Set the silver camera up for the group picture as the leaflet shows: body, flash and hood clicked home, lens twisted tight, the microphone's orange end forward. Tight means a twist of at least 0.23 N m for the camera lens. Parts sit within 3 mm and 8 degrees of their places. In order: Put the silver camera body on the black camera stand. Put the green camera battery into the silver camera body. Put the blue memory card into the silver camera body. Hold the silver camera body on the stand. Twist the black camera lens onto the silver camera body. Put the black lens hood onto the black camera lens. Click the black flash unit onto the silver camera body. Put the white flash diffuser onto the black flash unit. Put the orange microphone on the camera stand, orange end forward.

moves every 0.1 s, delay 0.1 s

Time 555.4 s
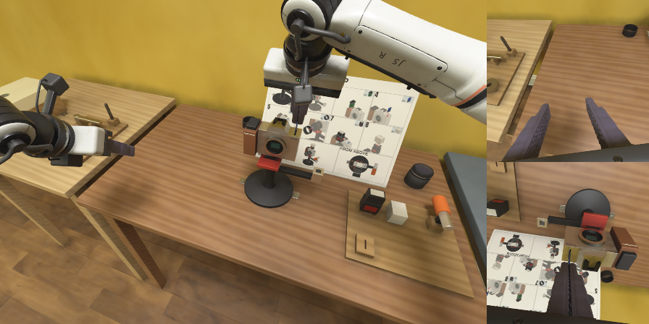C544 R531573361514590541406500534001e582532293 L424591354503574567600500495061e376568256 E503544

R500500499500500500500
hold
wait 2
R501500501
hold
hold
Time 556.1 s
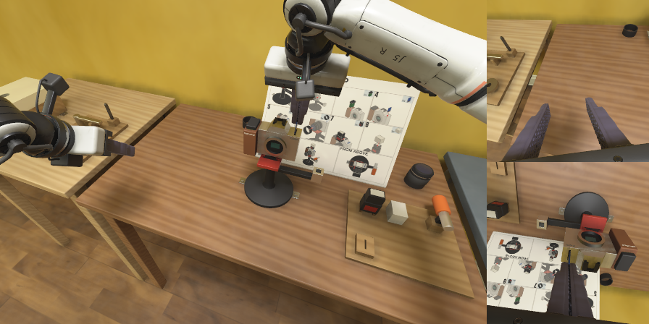C544 R531573361514590540406499534001e582532293 L424591354504574567600500495061e376568256 E503544

hold
R501503500
R501505499
R500505499
R500504500
R500504500499500499500
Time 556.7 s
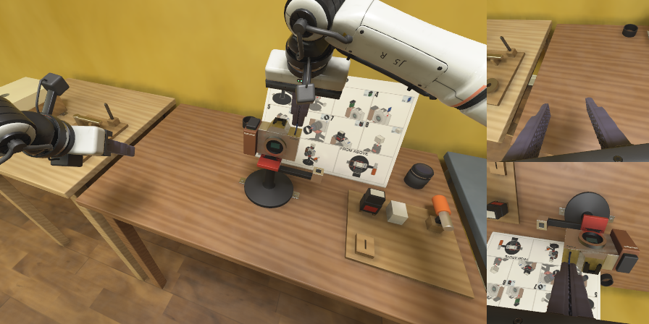C544 R531574361514590541406499534001e583533293 L424591354504574567600500495061e376568256 E503544

hold
hold
R500500499
R500501499
R500506499e501507501
R500511499
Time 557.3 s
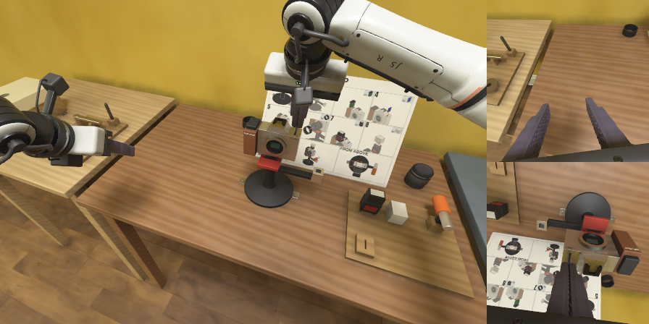C544 R531575361514590540406500534001e582533293 L424591354504574567600500495061e376568256 E503544

R500511499
R500508499
R500505499
hold
hold
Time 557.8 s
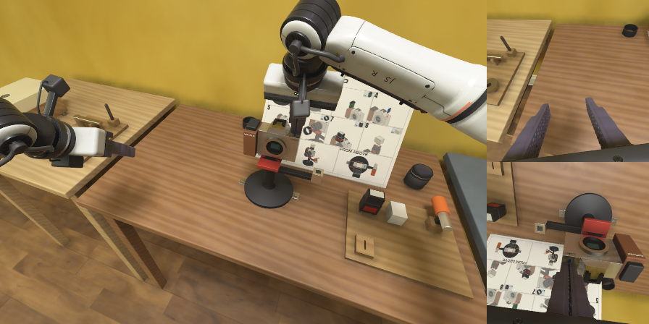C544 R531580361515590541406500534001e583537293 L424591354504574567600500495061e376568256 E503544

R500502499499500500512
R500501500
hold
R500501500500500500500
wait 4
R498489495500501500500 L500487500504500500500
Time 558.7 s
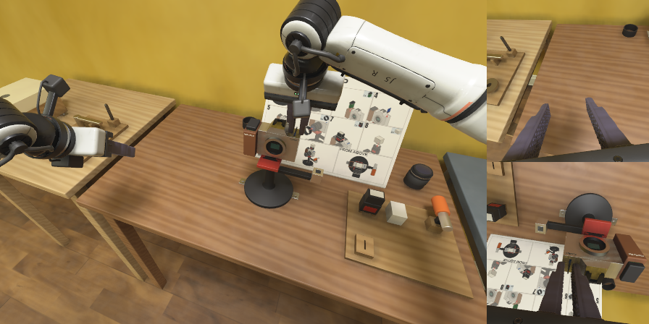C544 R531580361515590540406500534013e583536293 L424591354503574567600500495061e376568256 E503544

R500477489500502500540 L500473499508500500500
R515474486502506499540e511482496 L500462497508500499500
R534480486502511498540e524476490 L500454497507500499500
R546494490501511499540e533482485 L501452498507500500500
R551506495501509499540 L500455498507500500500
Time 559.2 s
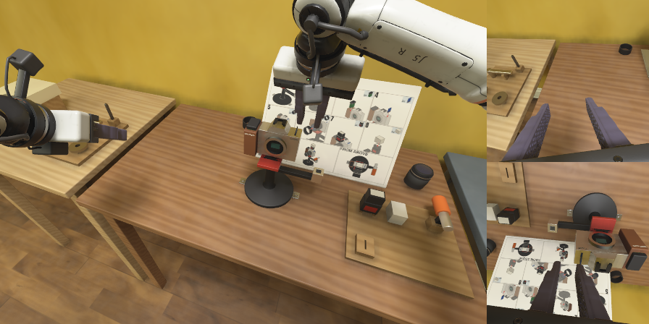C544 R539570355520589541409501543036e588529291 L424575353504566575600500495061e373563255 E503544

R552514499501507499500 L500464498507500499500
R550516500501506499500 L500474499507500499500
R550517500501506499500 L500487500505500500500
R549519502501506499500 L500496500
R549521503501506499500
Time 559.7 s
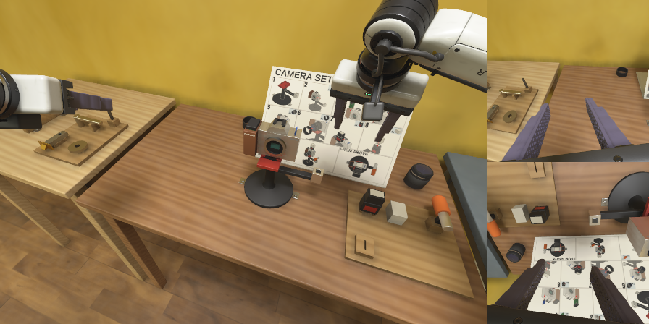C544 R567577354527588540416501555076e606531281 L424558353504556583600500495061e372560256 E503544

R548521503501505499500
R547522503501505499500
R547523504501506499500
R547524505501506499500
R546525505501505499500
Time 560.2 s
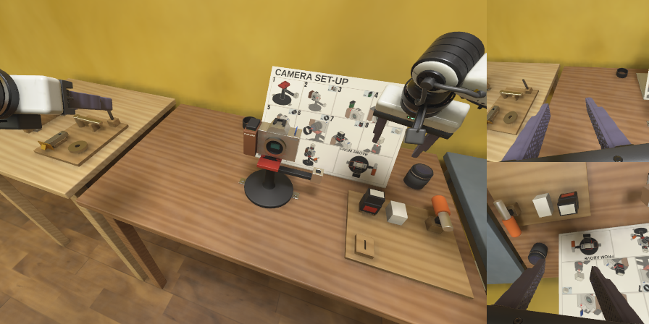C544 R594589356532587538423501564076e618537271 L424558353504556583600500495061e372560256 E503544

R545526506502506498500
R543528506502507498500
R539530508502507499500
R534529509502506499500
R524524508502505499500
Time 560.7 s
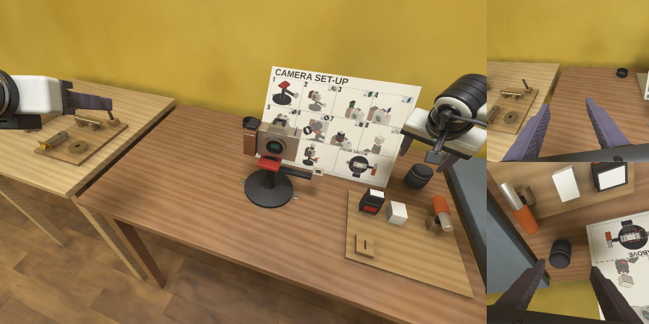C544 R618604359539585536431501573076e621542266 L424558353504556583600500495061e372560256 E503544

R514518506501504499500
R505509504
R501502501501501500500
hold
R500500500500500500500
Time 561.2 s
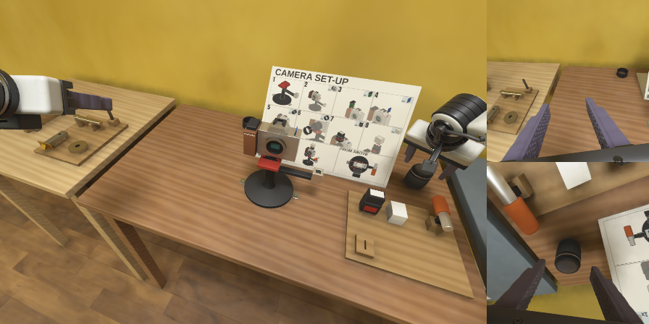C544 R626613362542584535436500577076e620545267 L424558353504556583600500495061e372560255 E503544

hold
hold
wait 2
R499499500
hold
hold
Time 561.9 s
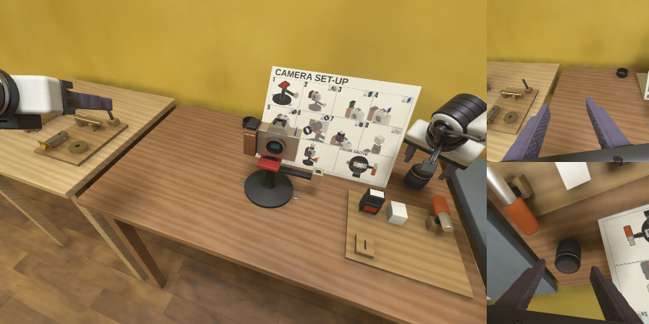C544 R625612362542584535436500577076e620545268 L424558353504556583600500495061e372560256 E503544

hold
R505509504
R510519508
R512526511
R513527511
R512524510
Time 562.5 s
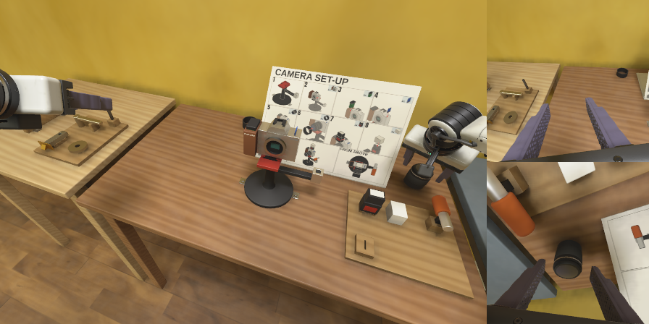C544 R629620365542584534436501577076e617548270 L424558353504556583600500495061e372560256 E503544

R510520508
R507514506
R504509504501500499460
R503505503501500499460
R501503501500500500460
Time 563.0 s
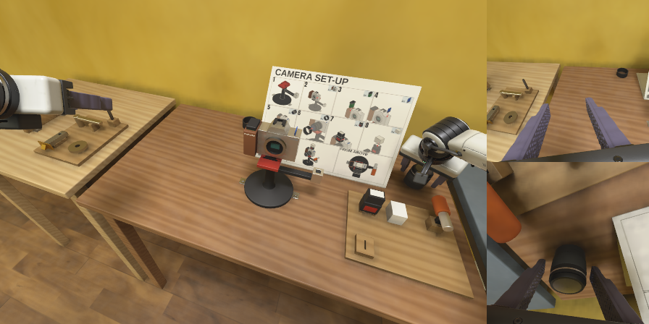C544 R634629369542584535436500577076e612553274 L424558353504556583600500495061e372560256 E503544

R500501500500500500460
R500500500500500500490
R500500500500500500490
R500500500500500500490
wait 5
R499492500500504502500
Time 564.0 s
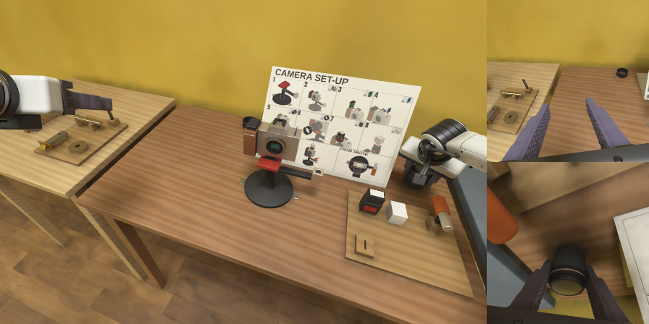C544 R634630369542584535436501577055e612553274 L424558353504556583600500495061e372560256 E503544

R498485499501509505500
R497480497501513507500
R495480495501515507500
R491478494502516508500
R488476491502516508500
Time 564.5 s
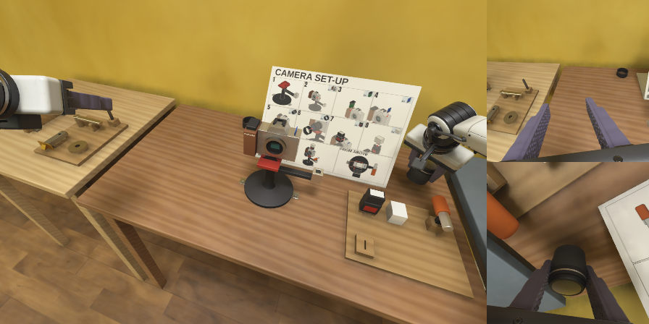C544 R633623368540587528451494587055e611550275 L424558353504556583600500495061e372560256 E503544

R486474488502516508500
R483473488502516508500
R479471486503515509500
R476469484503515509500
R473467482503515509500
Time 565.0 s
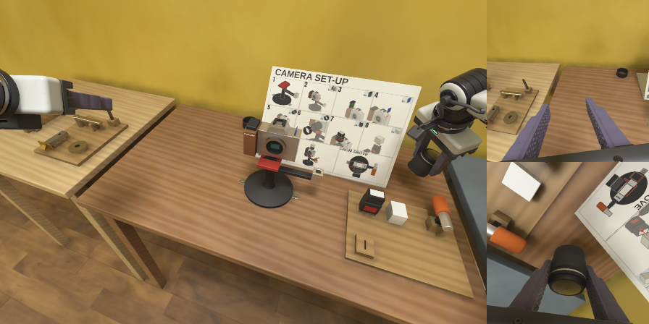C544 R624608362533592521482484597055e615544273 L424558353504556583600500495061e372560255 E503544

R470467481504515509500
R467467480505515509500
R464467480505514509500
R461469479504513510500
R459470480504513510500
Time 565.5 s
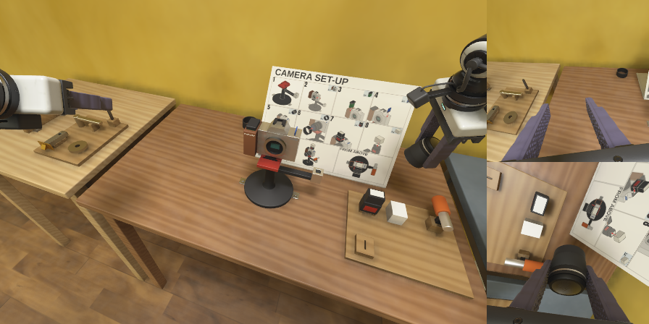C544 R607590351523595522513475596055e620539268 L424558353504556583600500495061e372560256 E503544

R459472480505512509500 L500500500
R457475480505511508500
R455477480505511509500
R453479481506510509500
R452482482506509509500
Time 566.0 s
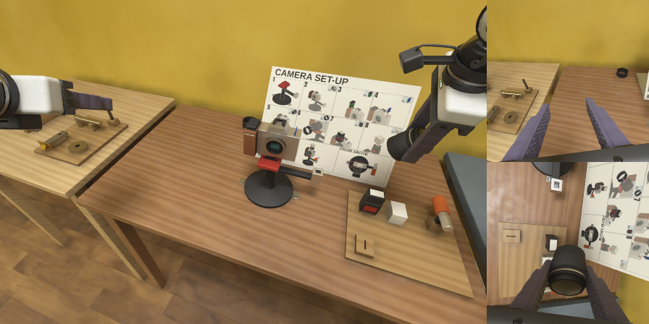C544 R584575340513595527540470587055e621537267 L424558353504556583600500495061e372560256 E503544

R452485484505508508500e494490508 Le500499500
R459489487504507507500e494486507
R468493490504505506500e494491506
R477496493503503505500
R485498496
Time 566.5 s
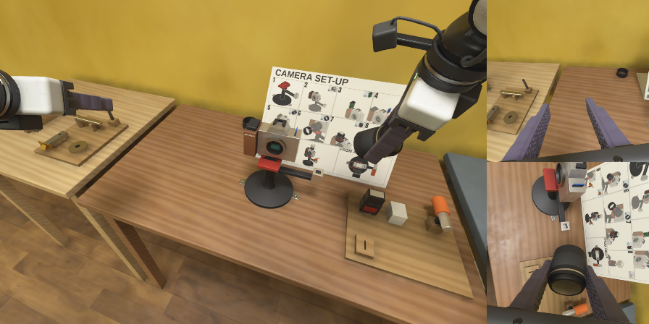C544 R561568332505593536556468576055e618533271 L424558353504556583600500495061e372560255 E503544

R492498498501501501500
hold
R500499500500500501500
hold
hold
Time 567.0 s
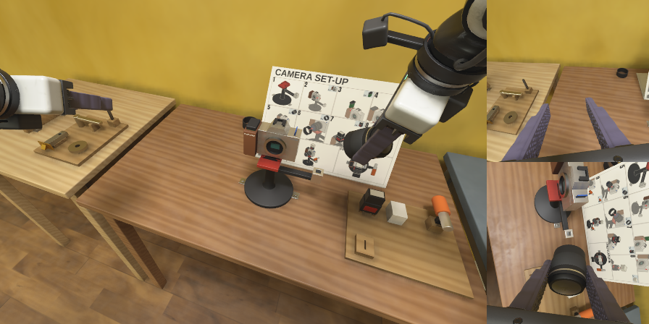C544 R557568331503593537558468575055e617532272 L424558353504556583600500495061e372560256 E503544

B500500504
B500500512
B500500522
R499499500 L499500500 B500500530
B500500538
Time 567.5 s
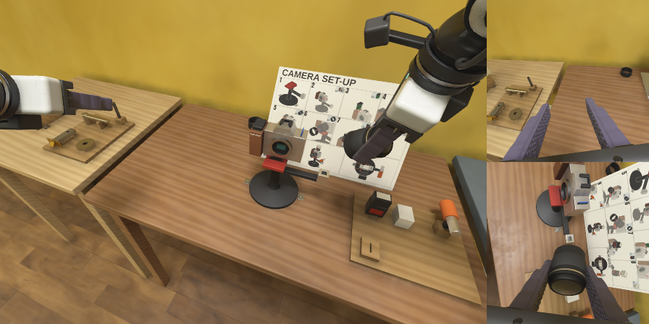C544 R557568331502593537558469575055e616532272 L424558353504556583600500495061e372560255 E503544

R499499500 L499500499 B500500545
B500500553
R499499500 B500500559
L499500500 B500500564
B500500569
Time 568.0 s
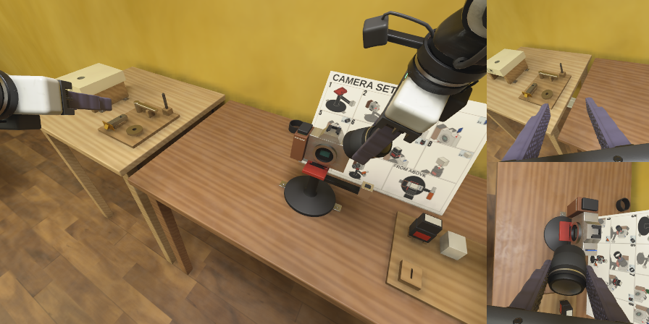C544 R557568331502593537558469575055e616532272 L424558352504556583600500495061e372559255 E503544

R499499500501499500500 B500500573
B500500576
L499500499 B500500578
R500500499500500500500 B500500579
B500500579
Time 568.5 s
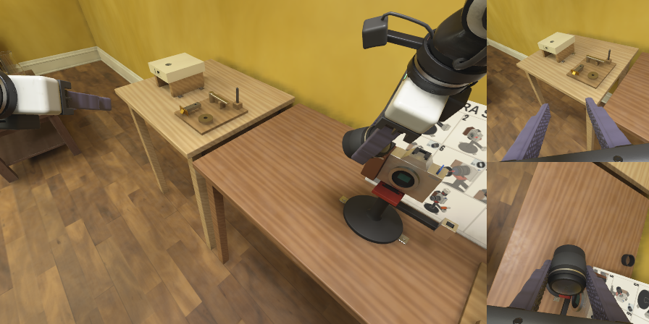C544 R556568331502593537558468575055e616532272 L424558352504556583600500495061e371559255 E503544

R500499500 B500500578
B500500577
B500500574
B500500570
L501500500 B500500565
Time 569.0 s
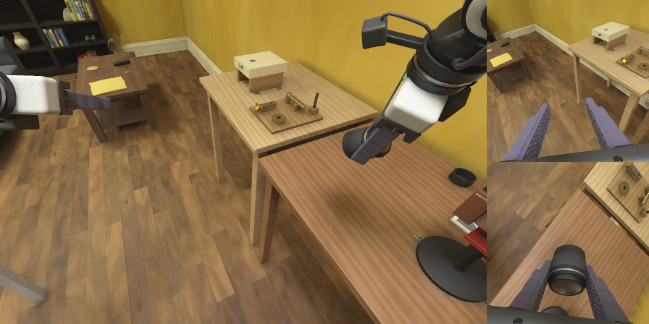C544 R556568331502593537558468575055e616532272 L424558352505556583600500495061e371559254 E503544

B500500559
B500500553
R501499499 L500500500 B500500546
B500500539
B500500531
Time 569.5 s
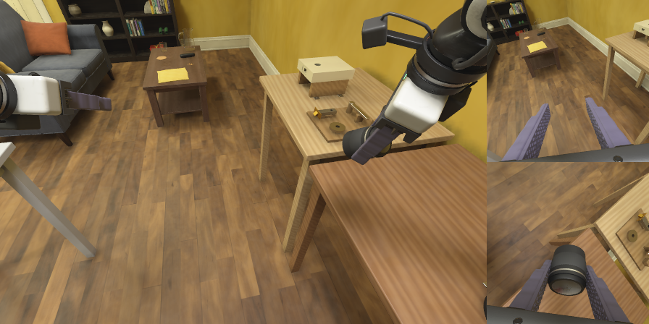C544 R557568331503593537558468575055e616532272 L424558352505556583600500495061e372559255 E503544

L501500500 B500500522
B500500514
R501500499 L501500501
B505500501
B514500499
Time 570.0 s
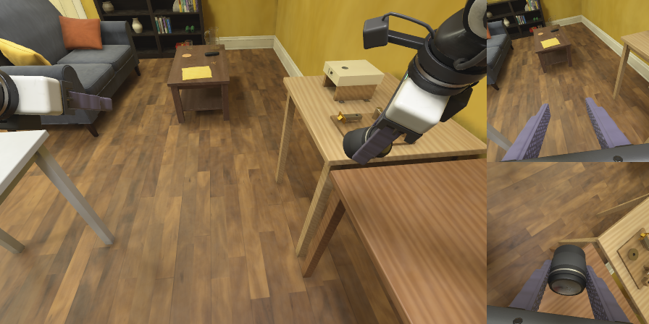C544 R557568331502593537558468575055e617532272 L424558353505556583600500495061e372559255 E503544

B525500500
L500501502 B534500500
B542500500
B549500500
B556500500
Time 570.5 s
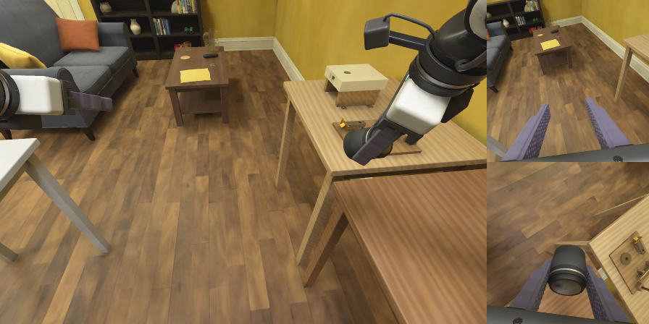C544 R557568331502593537558468575055e617533272 L424558353504556583600500495061e372560256 E503544

B560500500
B564500500
R500499500 B566500500
B566500500
B564500500
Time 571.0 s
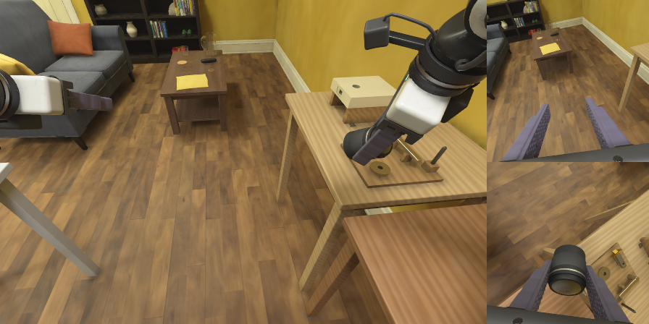C544 R557568330502593537558468575055e617533272 L424558353504556583600500495061e372560256 E503544

B562500500
B558500500
B553500501
B546500501
B538500500
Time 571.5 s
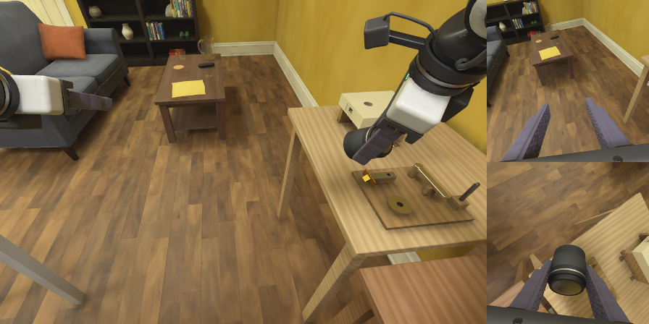C544 R557568330502593537558469575055e617532271 L424558353504556583600500495061e372559255 E503544

B529500499
B520500500
B511500500
B503500499
B500500496
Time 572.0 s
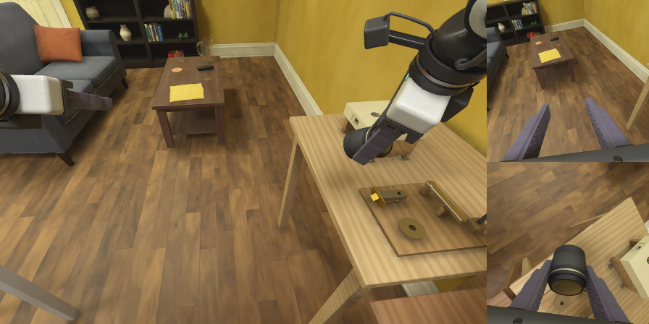C544 R557568330502593537558469575055e617532271 L424558353504556583600500495061e372559255 E503544

B499500491
B500500485
B501500480
R501499500500501500500 L501500500 B501500475
B500500471
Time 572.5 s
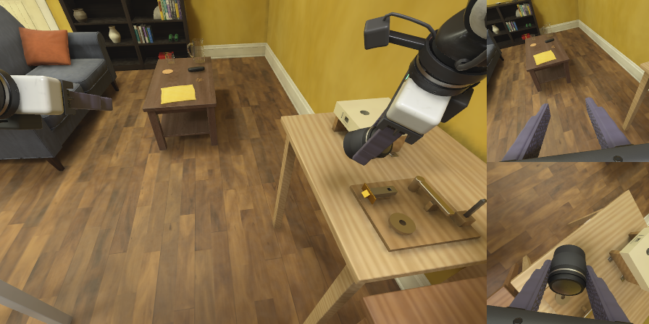C544 R557568331502593537558468575055e617533272 L424558353504556583600500495061e372560256 E503544

B500500466
R500499499 B500500462
B500500458
B500500453
B500500449
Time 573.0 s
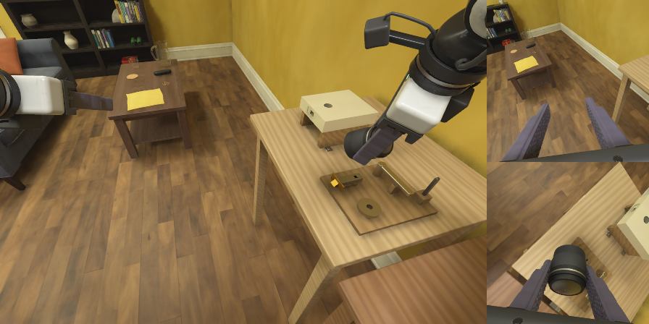C544 R557568330503593537558468575055e617532272 L424558353504556583600500495061e372560256 E503544

R501500499 L501500500 B500500445
B500500441
B500500438
R500499500 B500500435
B500500432
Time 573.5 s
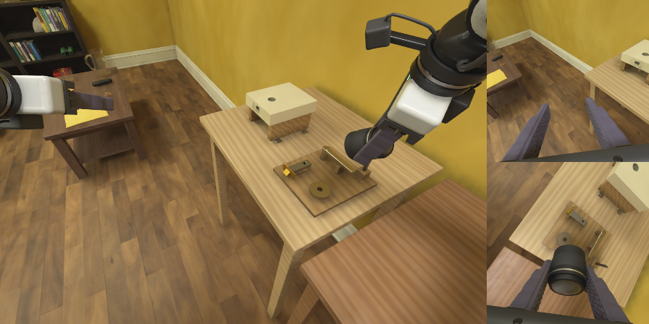C544 R557568330503593537558468575055e617533271 L425558353504556583600500495061e372560256 E503544

B500500429
L501499500 B500500426
B500500424
L500500500 B500500422
B500500421
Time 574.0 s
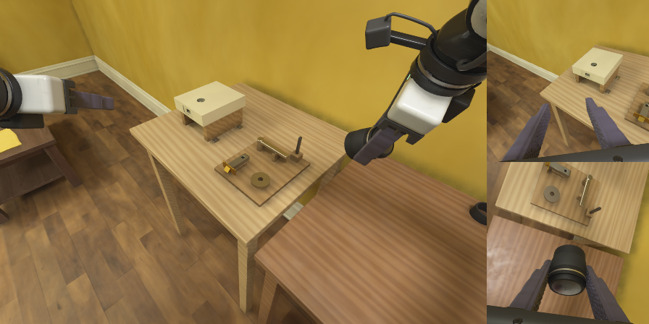C544 R557568330503593537558468575055e617533271 L425558353504556583600500495061e372560256 E503544

L500500500500501500500 B500500419
B500500418
B500500417
B500500416
B500500416
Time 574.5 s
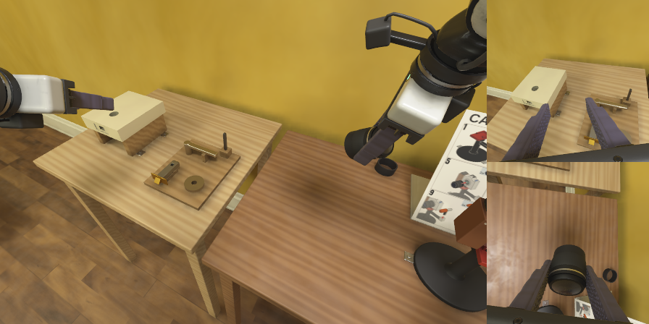C544 R557568330503593537558468575055e617533271 L425558353505556583600500494061e372560256 E503544

B500500416
B500500416
B500500417
B500500418
B500500419
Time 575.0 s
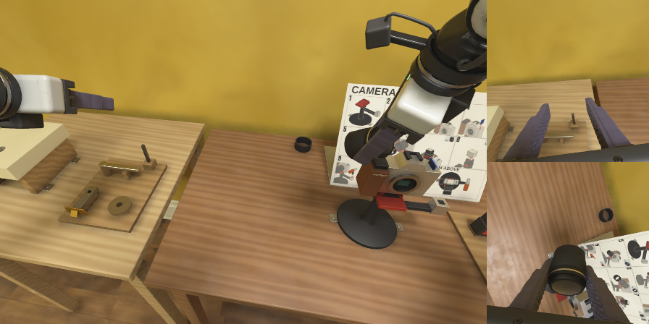C544 R557568330503593537558468575055e617533271 L425558353505556583600500494061e372560256 E503544

B500500421
B500500423
B500500425
B500500427
B500500429
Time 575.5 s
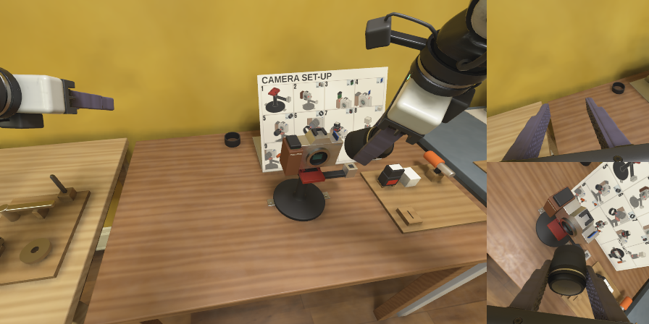C544 R557568330503593537558468575055e617533271 L425558353505556583600500494061e372560256 E503544

B500500432
B500500435
B500500439
B500500442
L499500499 B500500446
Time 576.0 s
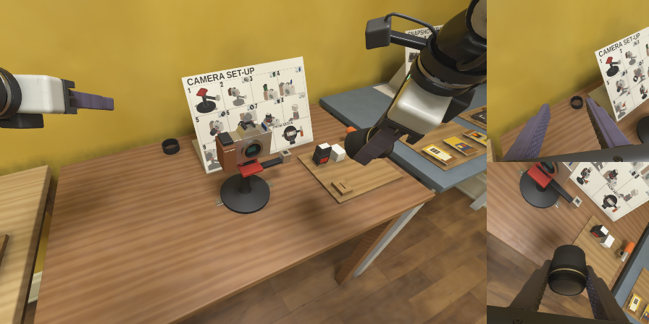C544 R557568330503593537558468575055e617533271 L425558353505556583600500494061e372560256 E503544

B500500450
B500500454
B500500458
B500500462
B500500467
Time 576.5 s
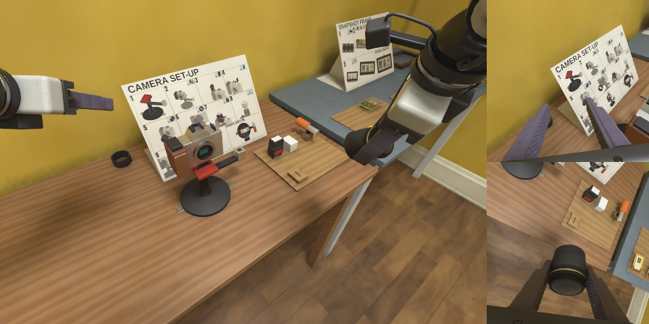C544 R557568330503593537558468575055e617533271 L425558353505556583600500494061e372560256 E503544

R499499500 B500500472
B500500476
L499500500 B500500481
B500500486
R499499500 L499500499500499500500 B500500491
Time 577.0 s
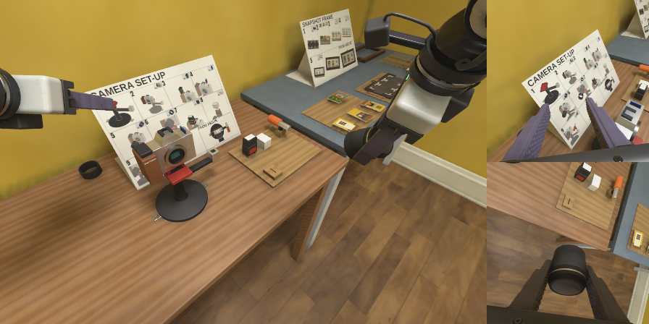C544 R557568330503593537558468575055e617532272 L424558353505556583600500494061e372560256 E503544

L499500499
hold
hold
hold
hold
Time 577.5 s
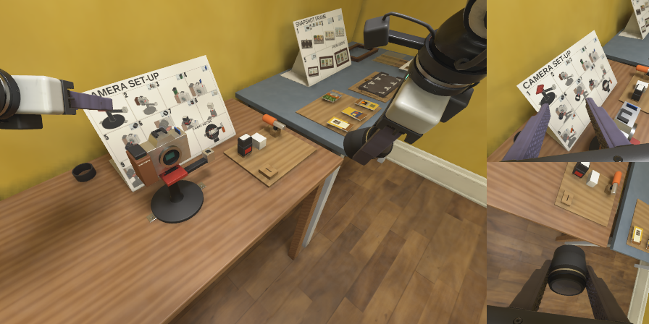C544 R557568330503593537558468575055e617532272 L424558353504556583600500495061e372560256 E503544

R491498498501501501500
R481497495503503503500
R469496493504504505500
R460496491505504507500
R453499491506505508500
